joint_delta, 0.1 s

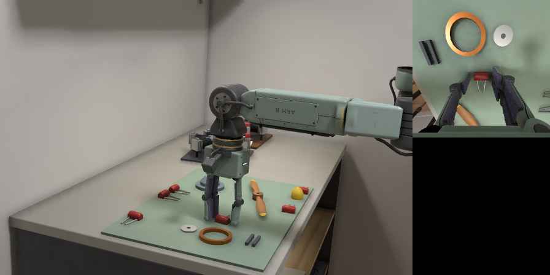R joints -95 96 89 104 84 89 -90, 592 340 27, 0 0 -100, 99 -15 0, 45. Torso joints 618. Base. Camera 260 1296 442, 36 -90 -24, -92 -38 5

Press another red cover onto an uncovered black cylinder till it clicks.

R500500500500500500496472 B500500500
